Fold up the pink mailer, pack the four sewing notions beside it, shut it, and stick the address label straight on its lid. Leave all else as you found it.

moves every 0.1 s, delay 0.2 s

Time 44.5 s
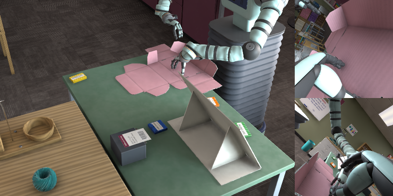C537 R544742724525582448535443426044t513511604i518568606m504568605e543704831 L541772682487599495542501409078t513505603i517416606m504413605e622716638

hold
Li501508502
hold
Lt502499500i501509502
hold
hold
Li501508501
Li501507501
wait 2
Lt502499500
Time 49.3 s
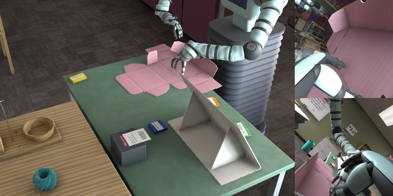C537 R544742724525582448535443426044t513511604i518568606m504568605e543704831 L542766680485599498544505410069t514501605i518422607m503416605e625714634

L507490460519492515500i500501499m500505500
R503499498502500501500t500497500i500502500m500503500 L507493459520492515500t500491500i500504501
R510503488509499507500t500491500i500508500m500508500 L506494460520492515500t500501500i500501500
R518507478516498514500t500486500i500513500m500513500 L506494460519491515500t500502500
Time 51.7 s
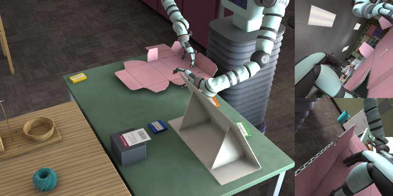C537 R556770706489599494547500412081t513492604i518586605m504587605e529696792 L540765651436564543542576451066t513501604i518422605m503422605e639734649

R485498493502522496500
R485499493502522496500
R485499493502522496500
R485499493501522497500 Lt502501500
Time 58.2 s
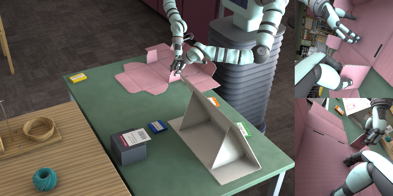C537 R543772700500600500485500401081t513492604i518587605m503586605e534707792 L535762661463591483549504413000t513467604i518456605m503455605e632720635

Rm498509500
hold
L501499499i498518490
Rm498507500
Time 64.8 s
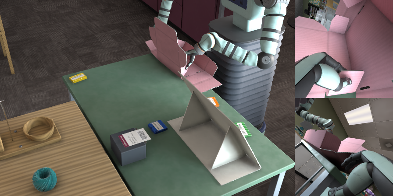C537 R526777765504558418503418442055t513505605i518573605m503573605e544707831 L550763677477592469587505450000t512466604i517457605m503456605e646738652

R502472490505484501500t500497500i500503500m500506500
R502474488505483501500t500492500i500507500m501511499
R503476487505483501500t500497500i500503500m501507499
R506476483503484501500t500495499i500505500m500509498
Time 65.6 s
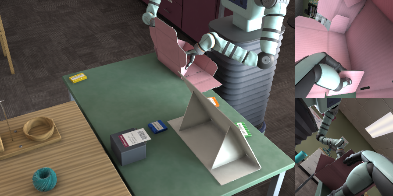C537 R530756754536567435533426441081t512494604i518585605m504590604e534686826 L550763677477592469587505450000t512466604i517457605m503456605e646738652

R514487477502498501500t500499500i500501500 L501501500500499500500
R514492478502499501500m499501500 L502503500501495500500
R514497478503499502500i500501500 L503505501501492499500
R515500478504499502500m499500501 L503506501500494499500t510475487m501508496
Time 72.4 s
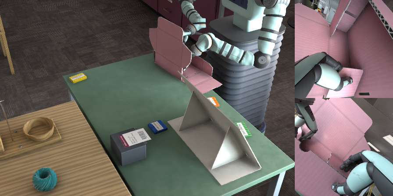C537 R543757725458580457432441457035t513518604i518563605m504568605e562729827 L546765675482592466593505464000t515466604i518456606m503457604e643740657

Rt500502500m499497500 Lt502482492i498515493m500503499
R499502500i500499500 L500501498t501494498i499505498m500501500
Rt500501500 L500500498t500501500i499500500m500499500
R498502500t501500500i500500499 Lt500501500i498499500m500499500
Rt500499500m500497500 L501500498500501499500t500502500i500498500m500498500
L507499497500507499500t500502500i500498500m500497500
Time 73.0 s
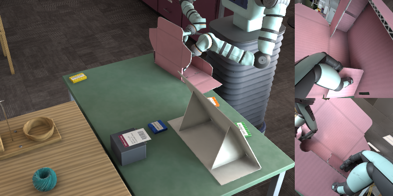C537 R543758725458580457432441457036t513518605i518563605m504569605e562729827 L547765674482592466593505464000t515468604i518454606m503456604e643740657

Rt500502499i500498500m500497500 L514497495500512500500i500498500
Rt500506499i500497500m500496500 L515491495501513500500t499507500i500491499m500492500
L512482497501511500500t499513501i500486500m500488501
Ri500497500 L507473499500506500500t498516501i500484500m500486501
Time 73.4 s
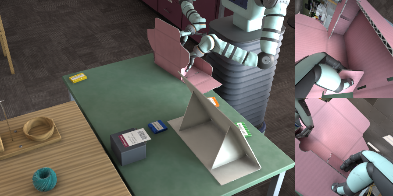C537 R543758725458580457432441457035t513518604i518563605m504569605e562729827 L551764673478593469587504451007t515471604i518451606m503452604e647737650

L504467500t499501500i500499500m500498501
L507466501502499501500t499502499i500499499m500497500
L513469502505497503500t500505500i500495500m500493500
L523478503510495507500t500509500i500490500m500490500
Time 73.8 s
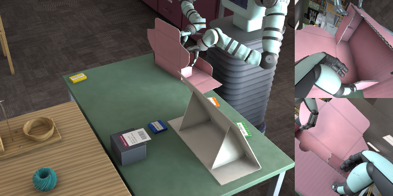C537 R543758725458580457432441457035t513519604i518563605m504569605e562729827 L554751673476593471585506447026t513480605i518441605m503442605e647733644

Rt500503499 L532487503514493510500i500493500
Ri500498500 L536492504515492511500t500504500
Rt500502500 L536495504516492512500e561509523
L534499505517491512500m500499500e563507531
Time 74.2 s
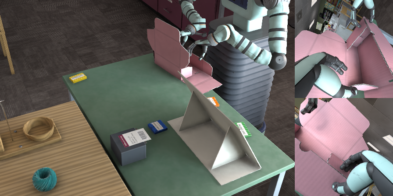C537 R543758725458580457432441457034t513519604i518563605m504569605e562729827 L564744674467593484587523456043t513488605i518433605m503433605e658734644

L532503507517490512500
L529508508517491513500
L525510508515491512500
Rt500501500i500498500 L515507505509494507500
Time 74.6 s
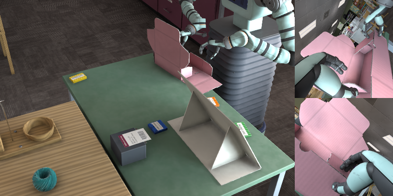C537 R543758725458580457432441457035t512519604i518563605m504569605e562729827 L580745678449586504584550480045t513489605i518432605m503432605e691736660

Rm499496500 L504503502503498503500
R499502500i500499500
hold
Rt501500500m500497500
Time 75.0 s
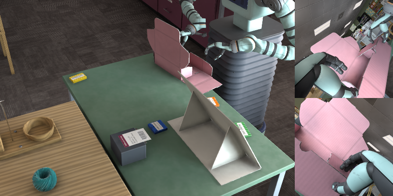C537 R543758725458580457432441457035t512519604i518563605m504569605e562729827 L584747680443582508581557488045t513489605i518432605m503432605e699734667

L500499500
L499510499
L498530498
Rt500501500m500496500 L493533495500503500500
Ri500498500 L486517489500508500500
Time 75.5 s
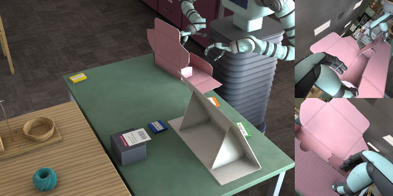C537 R543758725458580457432441457035t513518604i518564605m504569605e562729827 L583751679443582508581557488045t513489605i518432605m503432605e699734667

L481503487501513500500
L480498490501516500500
L480497495500518500500
L480497500500519499500
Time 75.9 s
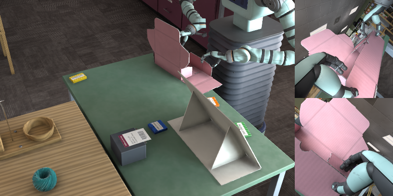C537 R543758725458580457432441457035t513519604i518564605m504569605e562730827 L577758676444582516578558477045t513490605i518432605m503432605e687726643

L481498502500518499500
Ri500498500 L482498502500516499500
Rt500499500 L483498504500517499500
Ri500499500 L484497510500518499500t499499500
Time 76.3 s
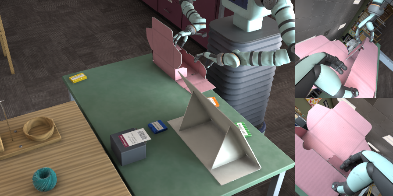C537 R543758725458580457432441457035t513519604i518564605m504570605e562730827 L568758676451582530569558457046t513490605i518432605m503432605e659701619

L486497515500519499500t499499499
Rt500497500m500493500 L488498521500519499500
Rm500492500 L490499525499515499500
Rm500490499 L493499530499509499500t499498500
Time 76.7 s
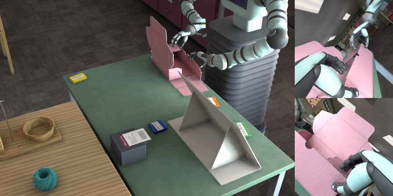C537 R543758725458580457432441457037t513518604i518565606m504570606e562730827 L562757680460582542556558441046t513490604i518432605m503432605e634686618

Ri499498499m500489499 L499499532
Rm500488498 L506499532500501500500t499499500
Rm499487498 L509499525t500501500
Ri500498500m499486498 L506499513
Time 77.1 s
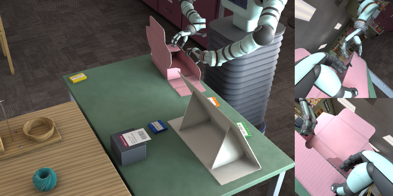C537 R543758725458580457432441457038t513516604i518564605m504570606e562730827 L559757691466582545550557434044t512489604i518432605m503432605e628688620

Rm500485497
Rm500484497
Ri500499500m500483496 L499498494
Rm500482496 L496498480
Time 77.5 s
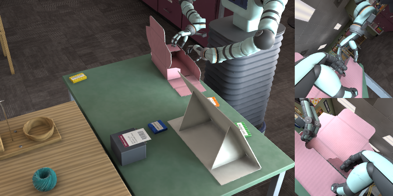C537 R543757725457580457432441457037t513516604i518563605m503569606e562729827 L562758698466582546550557434045t512489604i518432605m503432605e629692621

Ri500500501 L495494470500499500500
Rm501482495 L498486471500497500500
Ri500501500m501481495 L503478476500495500500
Rm501481495 L506471480500493500500
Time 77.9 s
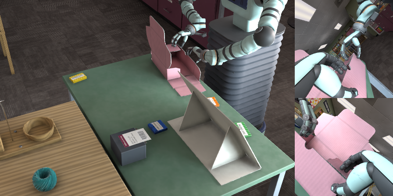C537 R543757725457580457432440457037t513515604i518562606m503567606e562729827 L560756688465582545550557435045t512489604i518432605m503432605e630685619

Rm500480495 L507475486500493500500
L504487494
Rm500481494
Rm500482495
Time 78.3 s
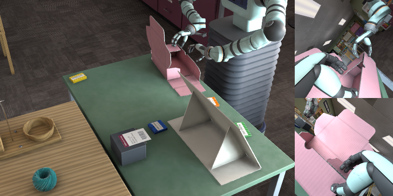C537 R543757725457579457432440457037t513515604i518563605m504566606e562729827 L562746680461582542556557440045t513489604i518432605m503432605e638679616

hold
hold
hold
L500498502
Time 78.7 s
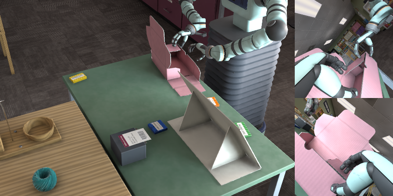C537 R543757725457579457433440457036t513515604i518563605m503564605e562729827 L562746680461582542556557440045t513489604i518432605m503432605e638679615

hold
L500498502
Rm501483495
hold
L500499500499500499500t500502501i500498500m500498500
L501500497495496494500t500508501i500492500m500493500
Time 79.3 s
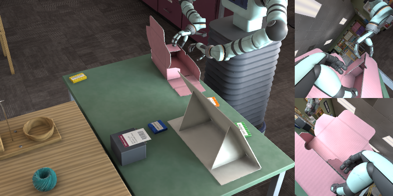C537 R543757725457579457433440457036t513515604i518563605m504564605e562729827 L562745680461582542556557440045t513489604i518432605m503432605e638679616

L502502494490492488500t500513500i500487500m500487500
Rt499501500 L503503492487491485500i500489500
L504503491486491484500
L503503491486491484500
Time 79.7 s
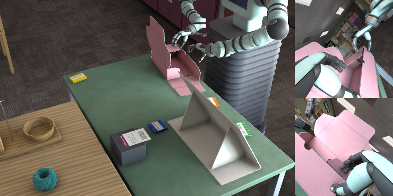C537 R543757725457579457432440457036t513515604i518563605m504564605e562729827 L563747677471592528569540440067t512500605i518420605m503421606e640676615

L502504492487491484500
L501511494490493488500
L501519496493495492500
L501524498496498496500
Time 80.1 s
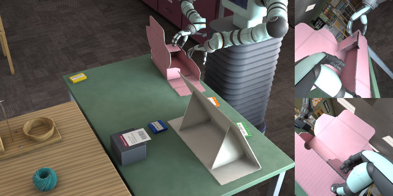C537 R543757725457579457432440457036t513515605i518563605m504563605e562729827 L564751673490599508583512445072t512503604i518419605m503419605e637675616

L501524500t500497500i500502500m500502500
Rm500483496 L503515502499508499500t500496501m500501500
L505504503499515499500t500488501i499507501m500504500
L506499504t500499500i500501500m501500500
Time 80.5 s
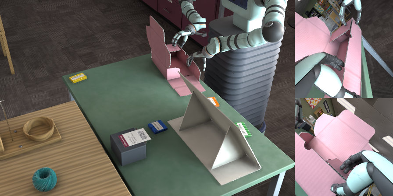C537 R543757725457579457432440457036t513515605i518563605m504564605e562729827 L565760672494600504583507445069t513501604i518420605m503419605e635681617

L508498505499500500500t500493500i500504500m500502500
L511499507500495500500t501487499i500509500m500505500
L513499508500493500500t500503500i500499500m500501500
L514499510500492500500
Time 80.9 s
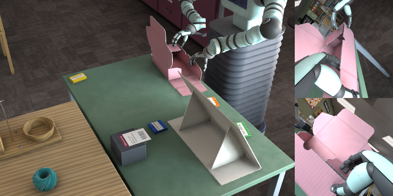C537 R543757725457579457433440457036t512515605i518563605m504563605e562729827 L568761674495600504578506437059t513494605i517424606m504421605e633677617

Rt501502500m499484495 L514499511500491500500i501495500
L513499511500492500500t500504499i501497499
L512499511500492500500
Rt502503500 L510499511500493500500
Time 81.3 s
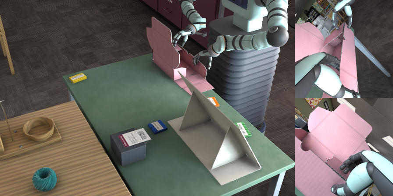C537 R543757725457579457433440457036t511514605i518563605m504563605e562729827 L574761678495600503585506448063t512498605i517422606m504422605e641686616

Rm500485496 L508498509500495500500
L505499506500497500500
Rt503505499 L501499503i501501500
Rt504505499
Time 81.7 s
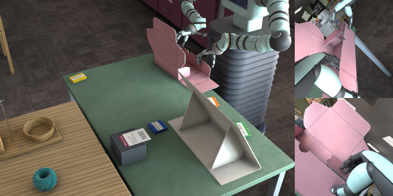C537 R543757725457579457433440457037t511513605i518563605m504562605e562729827 L578761681495600503590506457065t513499604i518421605m504422605e646693617

Rm499486496
Rt504506500m499486497 L500499501500502500500
R498506502501501497500 L497499498499513500500i500501501
R498506502501502496500m500487497 L494499495499525499500
Rt504506500 L492498495500525499500i500502501
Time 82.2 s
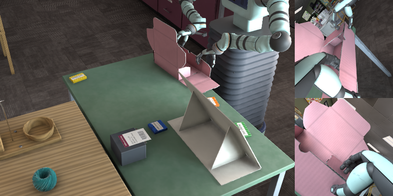C537 R544757725457579457433440457037t512513604i518563605m503562605e562729827 L578761682495600503589506456064t513499604i518421605m504422605e646693617

R497506503t503507499 L492498497500519499500
Rt503507499 L493498499500516499500i501502500
L494499501500516499500e451452517
R498506502m500487497 L492499501499515500500i501500500e432439536
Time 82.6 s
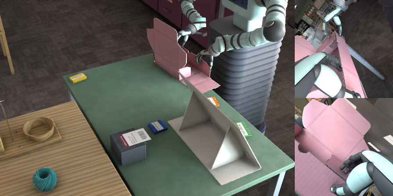C537 R544757725458580458432441456036t513514605i518563605m504563605e562729827 L576761680497600504568505427064t513499604i518423606m504422605e631675617

Rt502507499 L491498498498514500500e434443546
Rm500488498 L493497498498514499500e450463544
L494498501499515499500e464477537
L491499503499518499500t498500501i500499499e474492528
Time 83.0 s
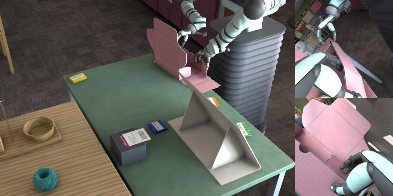C537 R543757725458580458432441456034t514516604i518563605m504562605e562729827 L573761679497600504552505415064t514499604i518424606m504422605e610656629

Rt500504500m499488498e499502500 L488498505499521500500t498502501i500496499m500498500e480498522
Rm499489498 L487498508501519503500t497502500i500495499e491507508
Rt499503500 L487496512505515508500t497502500i500495500e503512493
L491495509511509511500e517522476
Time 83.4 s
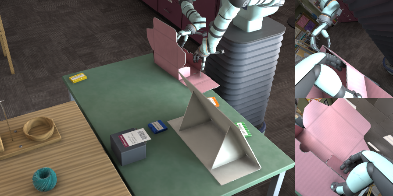C537 R543757725458580458432441457033t515517604i518563605m504563605e562730827 L569760680498600504528504404065t514500605i518423605m504422605e598651642

Rt499503500m499489499 L496494504516504511500t498502500i501495500m500497500e528530466
Rt499502500 L498493501518501511500
Rm500489499 L498493501517500511500i500499500
Rt499501500 L499496503511505509500t500501500
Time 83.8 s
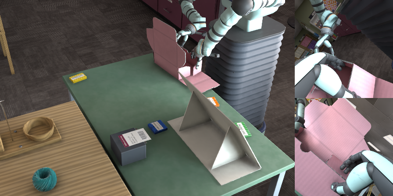C537 R543757725458580458432441457033t514517605i518563605m503563605e562729827 L564758684484596523511525404074t512504605i518417605m504419605e607663630

L500498506504510507500t500497501i500503501m500501500
Rm500490499 L500499505501508504500t500497501i500501501
Rt499501500 L500499503t500499500i500499500m500498500
Lt501501500i500497500m500496500
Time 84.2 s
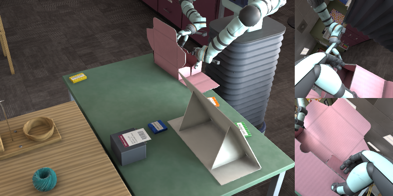C537 R544757725458580458432441457034t513517605i518563605m503563605e562729827 L564757685476590537500538408077t512506604i518417605m504418605e610668628

R500499501500500500500t499500499 L500499500t501502500
hold
Rm500492498
Rm501495498
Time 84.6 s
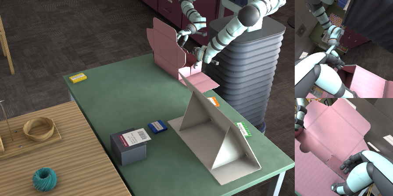C537 R543756725457580458432441456034t513516604i518563605m503560606e562729827 L564757685476589538497539408080t513507604i518415605m504415605e609668628

hold
Rm500496498 Lt499499500
Rt499501500m500497498
R500501501 L500499502500501501500
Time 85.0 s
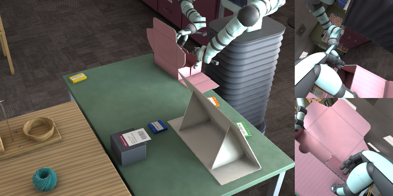C537 R543756725458580458432441456034t513515604i518563605m503560605e562729827 L564757685476589538497539408081t513508604i518414605m504414605e610668628

R499505502500501498500m500498499 L501498505500506502500
R498507503500502497500m500498500 L501498507499510503500t498498501
R498507503500502497500t500501501m500498501 L501499507498511503500
L501500508496511502500t499500500i500497499m500497500
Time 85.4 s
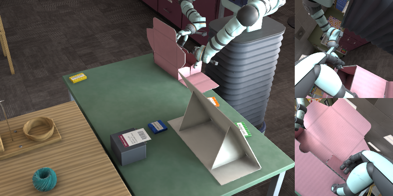C537 R543757725459581458431442457035t512515604i518563605m504562604e562729827 L564756687476589540489538408081t513508604i518414605m504414605e608668630

L500500508495510501500
Rm499496501 L500500509494508500500t500499500i500499500m500499500
L498502510490503499500m500501500
Rm499496502 L497505510485498499500
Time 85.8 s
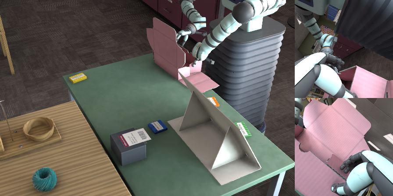C537 R544757726459581458431442457035t512515605i518563605m504563604e562729827 L565757690480591537475531408081t512509603i518412605m504412605e602665634

L497505510483496499500t500497500
Rm499496502 L497504510484496498500t500496502i500503501m500503500
Rt501500499 L496502508488496497500t500494502i500502501m500501500
L496501506492496496500t500488502i500505501m500502500
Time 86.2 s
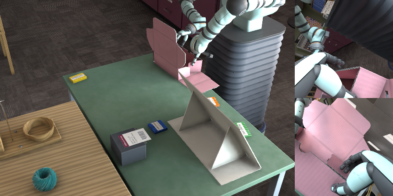C537 R544757726459581458431442457035t512516605i518563605m504564605e562729827 L563760694481597514479510403081t512507604i518413605m504414605e596658643

L497501506495497495500t500480502i499510502m500505500
Rt500499500m498495501 L498501507496497495500t500482501
L498499507497495497500t501478499i499510501m500507500
L499499507499493499500t501481499i500507501
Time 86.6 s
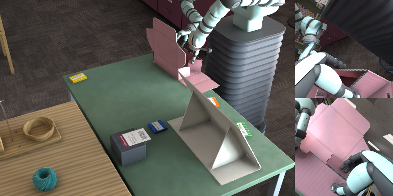C537 R544757726459581458431442457035t513516604i518563605m504564605e562729827 L563761695486599504484502401061t513494606i517424608m504418605e592655648

Rm499495501 L500499508501493500500t501483496i500508499m500508500
L500499507501492500500t499517498i501493497m500504500
Rm499494501 L500499506500491500500t499528498i501488497m500499500
Rm500493501 L500499505500490500500t499531498i501489498
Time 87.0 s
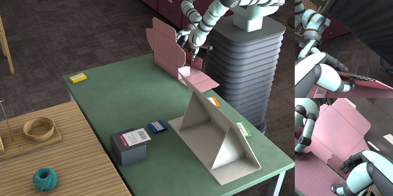C537 R543757726458581458431442457037t513515604i518563605m503565605e562729827 L562761699488599502496501400035t513477604i517435608m504426605e591655650

L500499506501489500500t500520497m500498500
L501499506501490500500
R498506500m500493500 L501499503501494500500t501493502m500501500
Lt502481503i500504500m500503500
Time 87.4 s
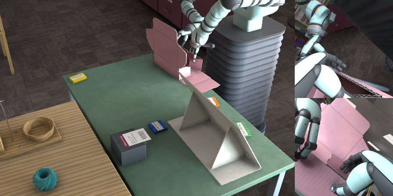C537 R543757726458581458431442457036t513515604i518563605m503565606e562729827 L562761701488599500512502401073t511509602i518424606m504423605e593657646

Lt502475502i499509500m500506499
Rm500492499 L500499500500502500500t501478500i499510500m500506499
L499499496500508500500t500504500i500496500m500497500
L499499492499514500500
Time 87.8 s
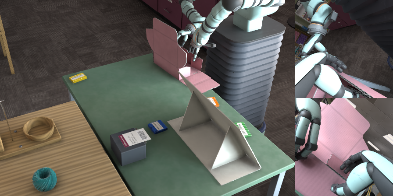C537 R543757726458581458431442457036t513515604i518563605m503565606e562729827 L563761701488599501512502401046t512489605i517432606m504428605e593657646

L500499491499516500500t501517499i501489500m500491501
Rm500492500 L501499492500515500500t501510498i500496499m500497500
L501498492501511502500t501512498i500494500m500495500
L502498492503507504500t501509499i500495500m500496500
